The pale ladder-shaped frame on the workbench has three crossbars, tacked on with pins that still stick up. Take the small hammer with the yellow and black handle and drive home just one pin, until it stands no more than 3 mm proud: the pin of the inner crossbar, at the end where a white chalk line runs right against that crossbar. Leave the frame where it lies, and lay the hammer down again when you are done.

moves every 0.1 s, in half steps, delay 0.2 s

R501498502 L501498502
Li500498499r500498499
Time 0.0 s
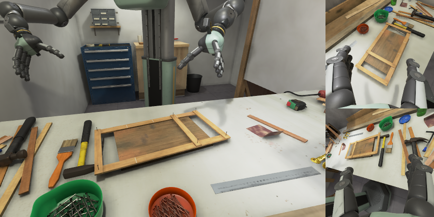C526 R384535411561557445421539452126t500425645i523574647m500574647r477574647e349492524 L529536400453566441426507567126t500576645i523426647m500426647r477426647e554500514

Li500490495r500490495
L501500502i500486493r500486493
Li500480489r500480489
Li500485491r500485491
Li500487491r500487491
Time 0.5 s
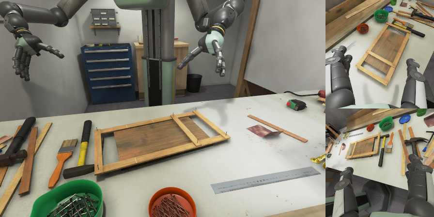C526 R384535411561557445421539452126t500425645i523574647m500574647r477574647e349492524 L529536400453566441426507567126t500576645i523416642m500426647r477416642e554500514

Li500491493r500491493
hold
Li500497497r500497497
L492502503499508496500t500496500m500504500
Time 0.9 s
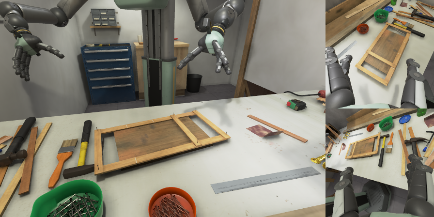C526 R384535411561557445421539452126t500425645i523574647m500574647r477574647e349492524 L529536400453566441426507567126t500576645i523399631m500426647r477399631e554500514

L477510506498520489500t500493500m500508500
L453518505498534482500t500490500m500510500
L433526505497544478500t500489500m500510500e546498454
L417532503496548473500t500491500m500510500e555498438
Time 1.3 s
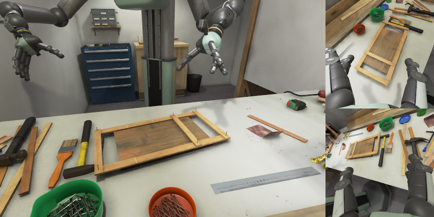C526 R384534411561557445421539452126t500425645i523574647m500574647r477574647e349492524 L523539401450569447437513576118t500569645i523401632m500434647r477401632e557501510

L409536502496550473500t500492500m500511500e547508420
L400536498496552473500t500494500m500511500e547510395
L394540497496550473500t500494500m500511500e531518375
L387540495496550473500t500494499m500511497e520518351
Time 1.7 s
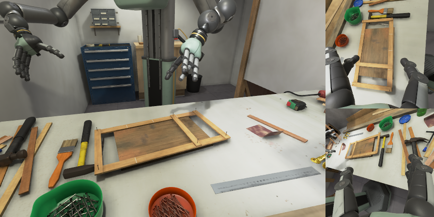C526 R384534411561557445421539452126t500425645i523574647m500574647r477574647e349492524 L503547401448578465474525593095t500559646i523401632m500447647r477401632e568502493

L385540491498548475500t500493499m500511493e495520334
L387540490498548475500t500492499m500511489
L394536490497544478500t500491499m500510486e443518342
L400532491497542478500t500491496m500510490e424512353
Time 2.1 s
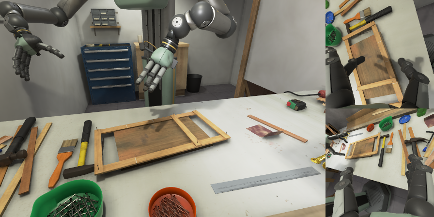C526 R384535411561558445421539452126t500425645i523574647m500574647r477574647e349492524 L478557399454587481515528595073t500552645i523401632m500461640r477401632e566507459

L400532488498544475500t500490493m500504495e390518374
L396532486499546477500t500491490m500504498e368514389
L393528486497546478500t500491488m500504500e375488384
L399526484496546476500t500491490m500504500e380464381
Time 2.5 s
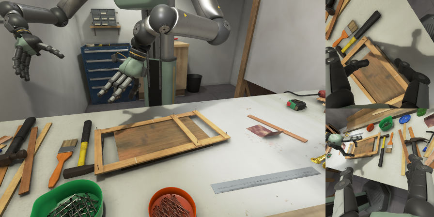C526 R384534411561558445421538452126t500425645i523574647m500574647r477574647e349492524 L456565396466594493550524583053t500540639i523401632m500470631r477401632e545510431

L406526479498548475500t500491494m500501500e372450391
L410528479498550475500t500499503i500498498m500507498r500498498e362446415
L420530479496550473500t500505503i500497497m500501500r500497497e362440437
R502498503 L430534480495550475500t500502499e365434451
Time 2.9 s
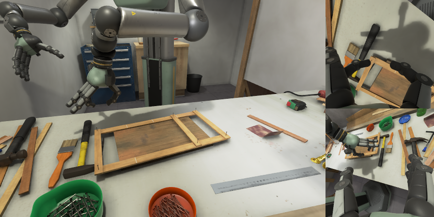C526 R384535411561558445421539452126t500425645i523574647m500574647r477574647e349492524 L436572391484599500580513559039t500531630i523401632m500474630r477401632e518501409

L453532481496538481500t500498497i500496496r500496496e393444471
L477530487498524487500t500496497e427464489
L493520493498514494500m500499500e462482497
Lt500496500
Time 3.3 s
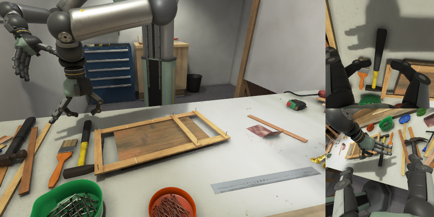C526 R383535411561557445421539452126t500425645i523574647m500574647r477574647e349492524 L424579387500600501594500533040t500532629i523402633m500474631r477402633e495489402

Lt500497500i500498498r500498498
Lt500498500
Li500495496r500495496
hold
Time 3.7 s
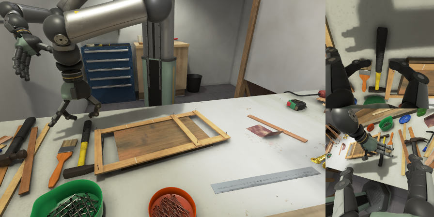C526 R384535411561557445421539452126t500425645i523574647m500574647r477574647e349492524 L424580387500600500595500531037t500529629i523403634m500474631r477403634e493489402

L502498503
hold
L502496503
hold
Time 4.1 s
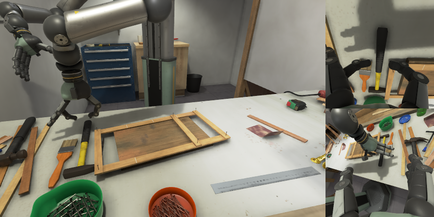C526 R383535411561557445421539452126t500425645i523574647m500574647r477574647e349492524 L424580387500600500595500531037t500528629i523399630m500474631r477399630e494489402

hold
hold
L502514503
L502532503
L503542505
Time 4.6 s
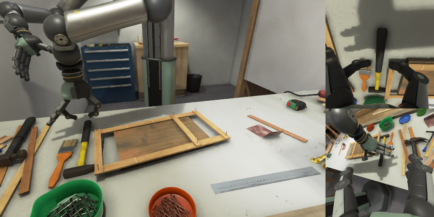C526 R384535411561557445421539452126t500425645i523574647m500574647r477574647e349492524 L424580387500600500595500531037t500528629i523398630m500474631r477398630e493489402

L502542503
L502544503
L503544501
L503532501
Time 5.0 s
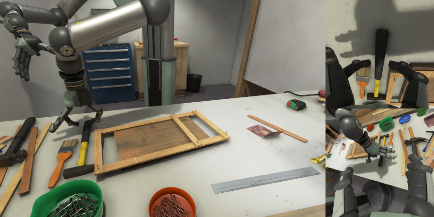C526 R384535411561557445421539452126t500425645i523574647m500574647r477574647e349492524 L424590388500600500595500531037t500528629i523398630m500474631r477398630e491492405

L501520502
L501510502
L503502501
hold
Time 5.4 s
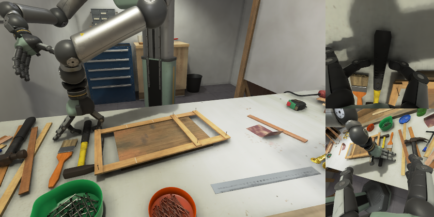C526 R384535411561557445421539452126t500425645i523574647m500574647r477574647e349492524 L424597388500600500595500531037t500528629i523398630m500474630r477398630e490493407

hold
L503504501
L503506501
L503506501
Lt500500501m500499501
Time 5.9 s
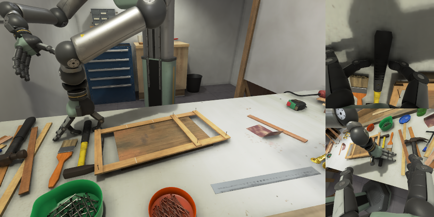C526 R384535411561557445421539452126t500425645i523574647m500574647r477574647e349492524 L424597388500600500595500531037t500528628i523398630m500474630r477398630e489493407

hold
Lm500499502
Lt500499501m500500501
Lt500496501m500504501
hold
Lt500496501m500504501
L504506502t500497501m500504501
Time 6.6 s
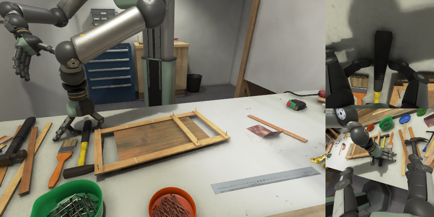C526 R384535411561557445421539452126t500425645i523574647m500574647r477574647e349492524 L424597388500600500595500531034t500527628i523398630m500475630r477398630e489493407

Lm500504501
Lt500497501m500504501
Lt500497501m500504501
Lt500497501m500504501
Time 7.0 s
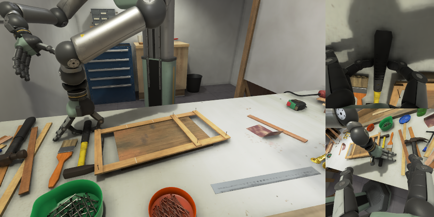C526 R384535411561557445421539452126t500425645i523574647m500574647r477574647e349492524 L424597388500600500595500531027t500525628i523398630m500480630r477398630e489493407

Lt500499500m500504499
Lt500492496i500502502m500513493r500502502
Lt500486493i500505504m500522486r500505504
Lt500485493i500508507m500523486r500508507
Lt500484493m500523486
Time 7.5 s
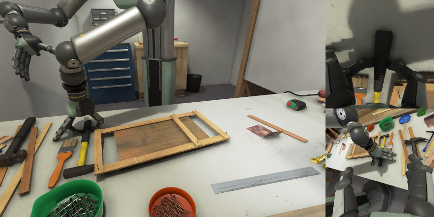C526 R384535411561557445421539452126t500425645i523574647m500574647r477574647e349492524 L424597388500600500595500531021t500522627i523399630m500484629r477399630e489493407

Li500506505m500523487r500506505
Li500507505r500507505
L507504503501502497500i500508506m500524486r500508506
hold
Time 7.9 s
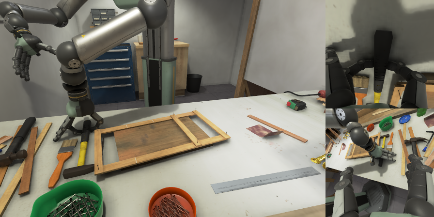C526 R384535411561557445421539452126t500425645i523574647m500574647r477574647e349492524 L424597388499600500595502531020t500521627i523401632m500484629r477401632e490493407

L507502503
L504488502506500498500
L500470500512500499500
L491450494519502504500i500507505m500524485r500507505
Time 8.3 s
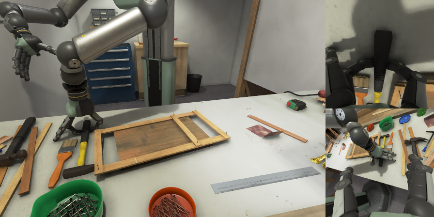C526 R383535411561557445421539452126t500425645i523574647m500574647r477574647e349492524 L424596388498600501595501531020t500521627i523404635m500484629r477404635e491493406

L484438491523502506500i500507504r500507504
L491458497517500503500i500507504r500507504
L496482501i500506503r500506504
Li500506503r500506503
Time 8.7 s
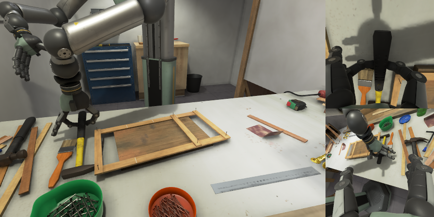C526 R384535411561557445421539452126t500425645i523574647m500574647r477574647e349492524 L421587386495599513595500530020t500521627i523412640m500484629r477412640e489489404

hold
Li500505503r500502501
Li500504502r500503501
hold
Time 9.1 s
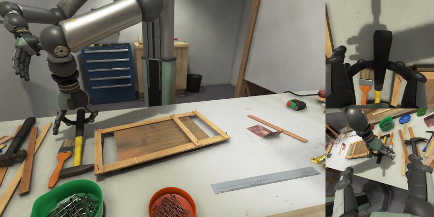C526 R384535411561557445421539452126t500425645i523574647m500574647r477574647e349492524 L421586387495599515595500531020t500521627i523419644m500484629r477419644e487488404

L504498499
hold
hold
L503496501
hold
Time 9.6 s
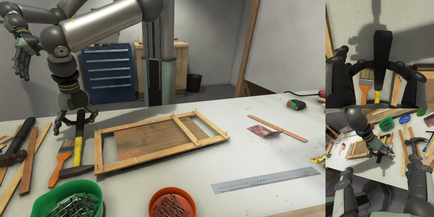C526 R384535411561557445421539452126t500425645i523574647m500574647r477574647e349492524 L421586386495599515595500530020t500521627i523422645m500484629r477422645e487488403

L503498501500502500500
L501498502500506500500
L500496500500508500500
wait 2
L502498503
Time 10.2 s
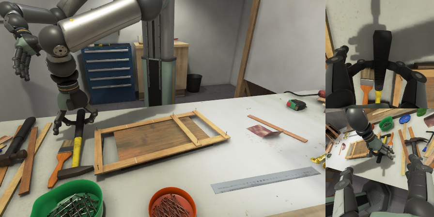C526 R384535411561557445421539452126t500425645i523574647m500574647r477574647e349492524 L421586386496599515596500527020t500521627i523422645m500484629r477422645e486487403

hold
hold
hold
L502498503
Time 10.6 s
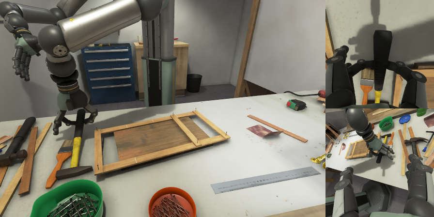C526 R384535411561557445421539452126t500425645i523574647m500574647r477574647e349492524 L421586386496599515596500527020t500521627i523422645m500484629r477422645e486487403

hold
L502496503
hold
hold
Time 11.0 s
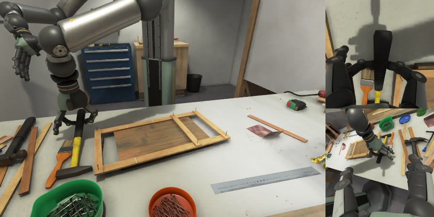C526 R384535411561557445421539452126t500425645i523574647m500574647r477574647e349492524 L421586386496599515596500527020t500521627i523422645m500484629r477422645e486487404

hold
hold
hold
hold
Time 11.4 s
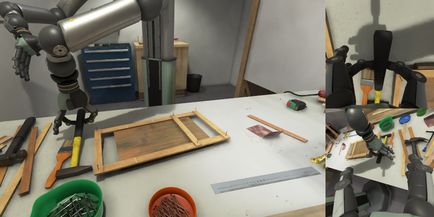C526 R384535411561557445421539452126t500425645i523574647m500574647r477574647e349492524 L421586386496599515596500527020t500521627i523422645m500484629r477422645e486488404

hold
hold
hold
hold
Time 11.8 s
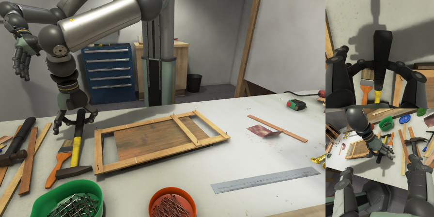C526 R384535411561557445421539452126t500425645i523574647m500574647r477574647e349492524 L421586386496599515596500527020t500521627i523422645m500484629r477422645e486488404

hold
Li500504501r500504502
Li500503501r500505501
Li500517506r500517506
Li500517505r500517505
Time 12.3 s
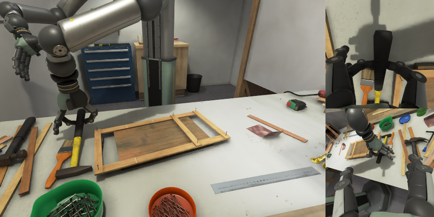C526 R384535411561557445421539452126t500425645i523574647m500574647r477574647e349492524 L421586386496599515596500527020t500521627i523424646m500484629r477423645e486487404

Li500517505r500517505
Li500518503r500517503
Li500518502r500518502
Li500518502r500518501
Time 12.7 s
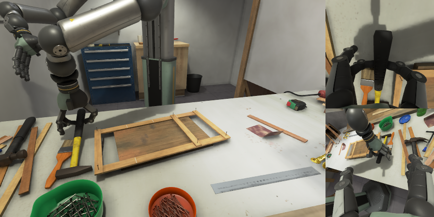C526 R384535411561557445421539452126t500425645i523574647m500574647r477574647e349492524 L421586386496599515596500527020t500521629i523444652m500483630r477444652e486487404

Li500518500m500525483r500518500
Li500517499r500517499
Li500517498r500517498
Li500517497r500517497
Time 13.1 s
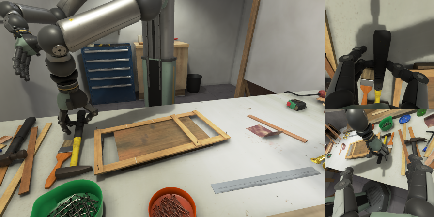C526 R384535411561557445421539452126t500425645i523574647m500574647r477574647e349492524 L421586386496599515596499527020t500520628i523466653m500483631r477466652e486487404

Lt500485492i500497498r500499498
Lt500486492i500516496r500516495
Li500516495r500516495
Li500516495r500516495
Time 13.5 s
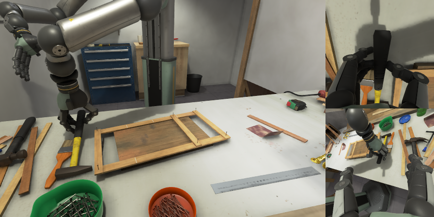C526 R384535411561557445421539452126t500425645i523574647m500574647r477574647e349492524 L421586386496599515596499527020t500520628i523476650m500483631r477476650e486487404

Li500516494r500515494
Li500515493r500515493
Li500515493r500515493
Li500515493m500523484r500515493
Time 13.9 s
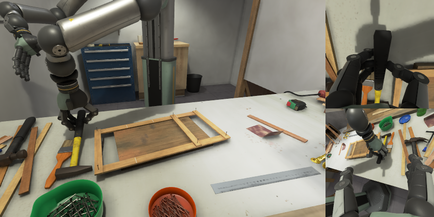C526 R384535411561557445421539452126t500425645i523574647m500574647r477574647e349492524 L421586386496599515596499527020t500522628i523493646m500484630r477493645e486487404

Li500515492m500521485r500514492
hold
hold
Lt500492506r500514492
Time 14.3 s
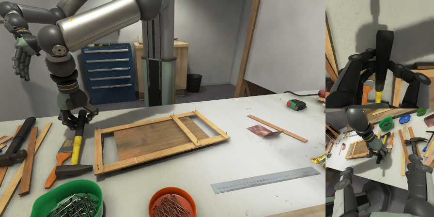C526 R384535411561557445421539452126t500425645i523574647m500574647r477574647e349492524 L421586386496599515596499527020t500524629i523497644m500487628r477498642e486487404

Li500510495r500514491
Lt500489504m500517490r500513491
Li500505497m500512493r500513491
Lt500489499i500505497m500505498r500512490
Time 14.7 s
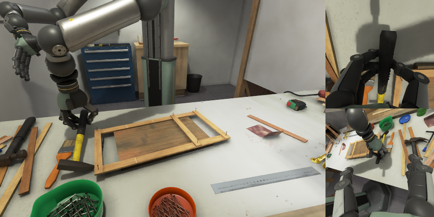C526 R383535411561557445421539452126t500425645i523574647m500574647r477574647e349492524 L421586386496599515596500527012t500527637i523506639m500497621r477509636e486487404

Lt500491500m500505499r500508492
hold
hold
Lt500496501
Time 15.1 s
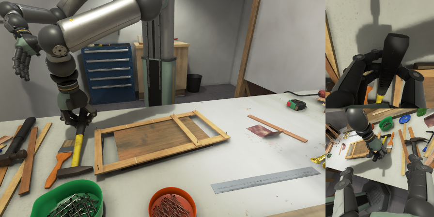C526 R384535411561557445421539452126t500425645i523574647m500574647r477574647e349492524 L421586386496599515596500527000t500519637i523510637m500501621r477519627e486487404

Lt500498501r500502498
Lr500503496
Lm500499500r500504495
Lm500501500r500503497
Lt500491503i500499503m500502506r500501503
Lt500473503i500494509m500498521r500491518
